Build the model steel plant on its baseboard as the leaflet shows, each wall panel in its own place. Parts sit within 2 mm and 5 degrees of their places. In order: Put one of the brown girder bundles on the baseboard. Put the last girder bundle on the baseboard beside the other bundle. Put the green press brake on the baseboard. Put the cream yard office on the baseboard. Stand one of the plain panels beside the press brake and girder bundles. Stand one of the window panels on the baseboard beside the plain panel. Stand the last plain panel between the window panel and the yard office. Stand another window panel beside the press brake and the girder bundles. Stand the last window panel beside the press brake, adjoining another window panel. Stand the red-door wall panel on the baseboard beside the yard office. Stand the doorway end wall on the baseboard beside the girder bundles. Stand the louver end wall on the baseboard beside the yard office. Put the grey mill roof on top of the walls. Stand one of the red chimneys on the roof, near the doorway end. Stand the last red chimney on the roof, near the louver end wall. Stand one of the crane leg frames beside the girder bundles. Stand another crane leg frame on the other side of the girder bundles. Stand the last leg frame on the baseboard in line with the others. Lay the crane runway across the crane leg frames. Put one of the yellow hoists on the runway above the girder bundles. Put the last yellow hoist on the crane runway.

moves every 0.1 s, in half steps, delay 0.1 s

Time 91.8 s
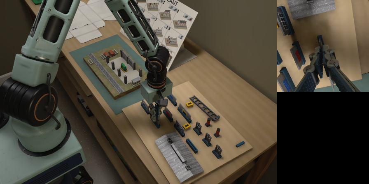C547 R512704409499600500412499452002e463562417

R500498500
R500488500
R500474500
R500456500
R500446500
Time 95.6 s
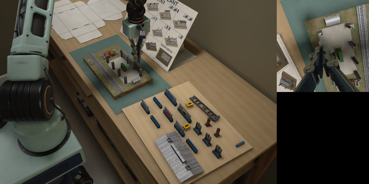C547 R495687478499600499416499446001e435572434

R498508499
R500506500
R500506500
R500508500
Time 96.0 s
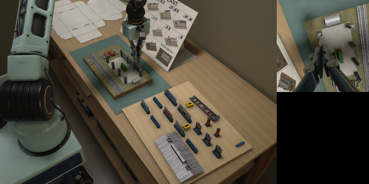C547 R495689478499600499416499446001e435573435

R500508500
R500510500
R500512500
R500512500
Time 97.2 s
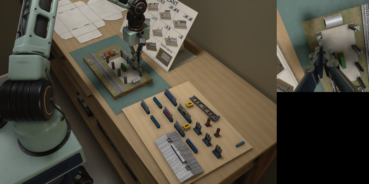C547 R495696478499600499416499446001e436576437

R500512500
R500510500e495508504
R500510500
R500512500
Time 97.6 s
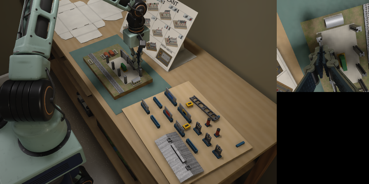C547 R495698478499600499416499446001e436578438

R500510500
R500508500
hold
hold
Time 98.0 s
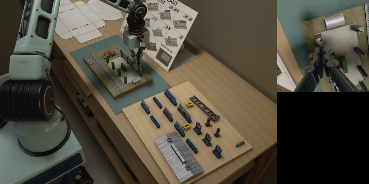C547 R495700478499600499416499446001e437579439

R500502500500500500510
R500502500500500500503
R500498500
R500480500
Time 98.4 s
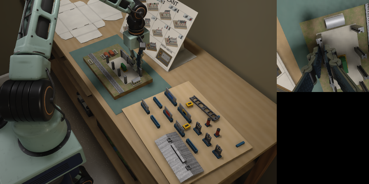C547 R495700478499600499416499446008e437579439

R502464497500500500504
R507454483
R516456468
R529470445500502500500
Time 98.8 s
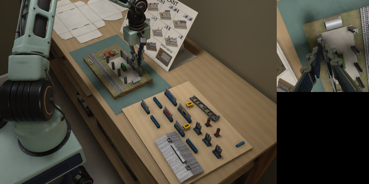C547 R496693476500600499416499446012e436575436

R539488423
R543498412500502500500
R546500411500502500500e528478479
R547500409
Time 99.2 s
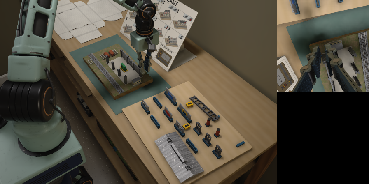C547 R504690459500600500415500447012e441567430

R544500410498504499500
R545500408
R545498408
R547498409500502500500
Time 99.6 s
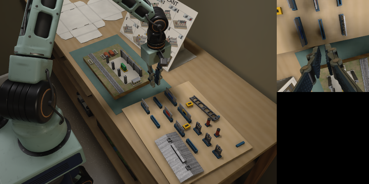C547 R514690440500600500414500449012e448563425

R547500409500504500500
R545500408e542498478
R545500408498502499500
R544500410498504499500
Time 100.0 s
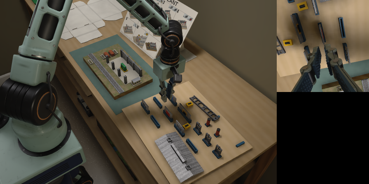C547 R524690420500600501413500450012e458561419

R543500412
R538500425
R530504443
R518516464
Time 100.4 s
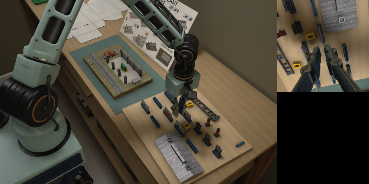C547 R533690402500600501412500452012e468561412

R507524483
R503520495
R500512500500502500500
hold
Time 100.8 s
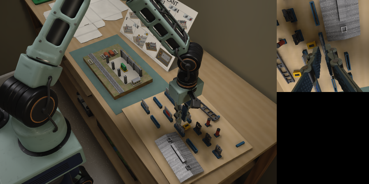C547 R535694399500600500412500452012e473563411

hold
hold
R500512500
R500524500499500502500
R500534500
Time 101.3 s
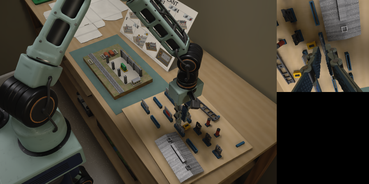C547 R535695399500600500412500452012e473564412

R499538502
R499534502
R500524500
R500512500500502500500
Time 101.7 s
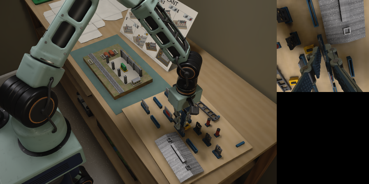C547 R534703399499600500412499452012e477568413

R500504500
hold
R500500500500500500488
hold
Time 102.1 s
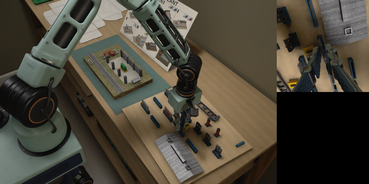C547 R535704399499600500412499453012e478569413

hold
hold
R500498500
R500488500
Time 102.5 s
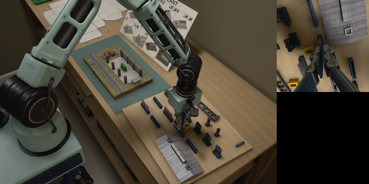C547 R535704399499600500412499453002e478569413

R500474500
R500456500
R500444500e469472498
R500448500
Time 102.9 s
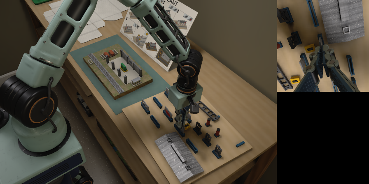C547 R535699399499600500412499453001e476566412

R500462500
R500482500
hold
hold
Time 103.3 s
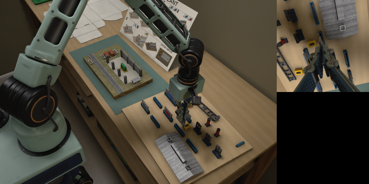C547 R535690399499600500412499453001e471562412

R497488505
R490478513
R476482530
R463492548500498500500
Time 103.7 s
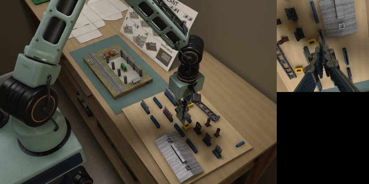C547 R534688400499600500412499453001e469560412

R449496565
R440496576500498500500
R438494580500498500500
R437494582e440496521
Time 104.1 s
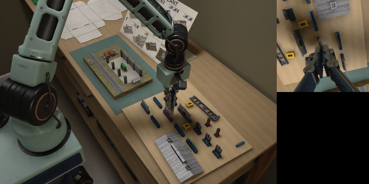C547 R523686414499600499412499452001e459558415

R437494582502498501500e441498519
R437496582
R437496582502498501500
R439494578500496500500
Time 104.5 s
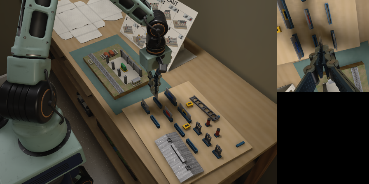C547 R510685431499600500413499451001e446557419

R438494580
R437496579501498503500
R436496581501498503500
R437496582
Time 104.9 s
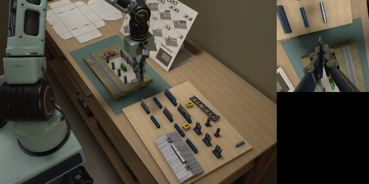C547 R496684448499600499414499449001e435558422

R438496580500498500500e452518519
R438498580502496501500
R436500581
R437500579502498501500
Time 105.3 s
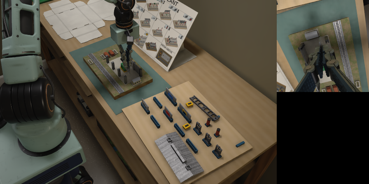C547 R482683466499600499415499448001e425562426

R438498580
R440498576500498500500
R449500565
R459504552502498501500
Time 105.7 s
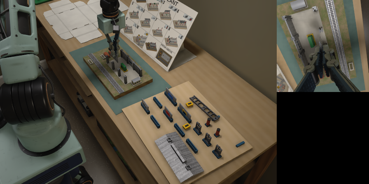C547 R469683483499600499415498447001e419567430

R475514532
R489524515
R498522503e492514509
R500510500e493508505
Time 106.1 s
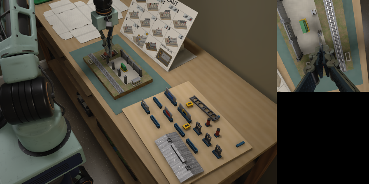C547 R463686491499600499416498446001e417571433

R500502500e497502501
hold
hold
R500504500
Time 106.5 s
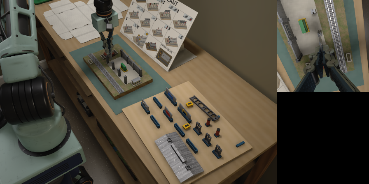C547 R463687491499600499416499446001e416572433

R500508500501500498500
R501508498
R501506498
R500506500
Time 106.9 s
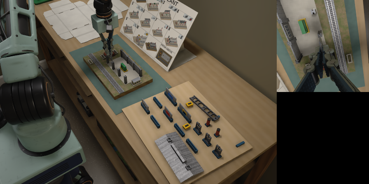C547 R463689491499600500416499446001e415573434

R499506502
R499506502
R500508500
R500512500
